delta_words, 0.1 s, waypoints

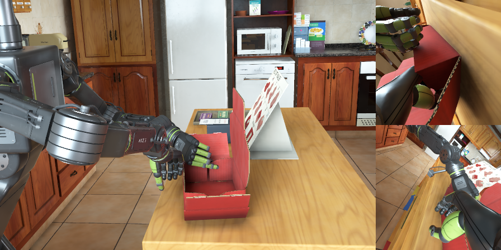R -88 465 1106, 3 98 19, 22 -19 96, 34, tips 15 22 124, 21 72 126, 4 72 125, -12 72 122, -27 74 109. L 63 462 1206, 91 42 -1, 1 -1 100, 0, tips 15 -40 124, 17 -52 126, 6 -45 63, -10 -43 56, -22 -42 51. Base. Camera 518, -1 27 96, 100 4 0

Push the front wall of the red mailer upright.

R left 1 down 1 tipaway 0 close 1t500500500i500500500m500498499r500500499l499500500 L right 1 down 5 away 2 tipright 1t508467482i508534480m500500500r500500500l501500500 B500500499
